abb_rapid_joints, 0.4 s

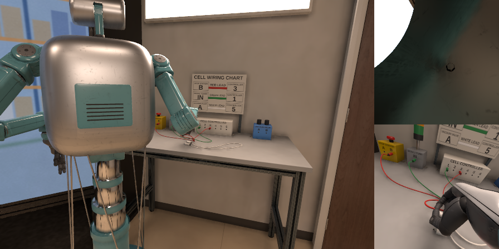R joints -44 7 43 129 40 -49 32, 224 -456 900, 36 28 -89, 61 -79 0, 0, tips 18 41 105, 20 50 106, 7 45 62. L joints -33 33 -20 140 17 -91 37, 94 195 844, -63 -8 -77, -78 6 63, 96, tips 15 12 123, 21 -106 124, 4 -106 125. Torso joints 394. Base. Camera -901 23 1228, 90 -40 -20, -40 -92 3
T_ROB_R: MoveAbsJ [-43.8,6.5,43.2,129.2,39.8,-48.5,32.3], vmax, fine, tool0;
T_ROB_R: g_MoveTo 0.0;
T_ROB_R: Set_thumb [18.2,40.7,105.0];
T_ROB_R: Set_index [19.6,49.8,106.1];
T_ROB_R: Set_middle [6.7,44.9,62.0];
T_ROB_L: MoveAbsJ [-33.3,32.8,-20.2,140.1,17.1,-91.4,37.0], vmax, fine, tool0;
T_ROB_L: g_MoveTo 96.0;
T_ROB_L: Set_thumb [15.2,12.0,123.1];
T_ROB_L: Set_index [21.2,-105.7,124.2];
T_ROB_L: Set_middle [4.1,-106.2,125.3];
Set_torso [393.8];
Set_base [0.0,0.0,0.0];

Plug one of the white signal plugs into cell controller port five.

T_ROB_R: MoveAbsJ [-29.8,3.4,32.0,130.6,8.1,-58.9,57.4], vmax, fine, tool0;
T_ROB_R: g_MoveTo 0.3;
T_ROB_R: Set_thumb [21.2,59.8,92.2];
T_ROB_R: Set_index [23.7,32.8,93.2];
T_ROB_R: Set_middle [6.7,44.9,62.7];
T_ROB_L: MoveAbsJ [-33.3,32.8,-20.2,140.1,17.2,-91.3,37.0], vmax, fine, tool0;
Set_base [-0.1,0.0,0.0];
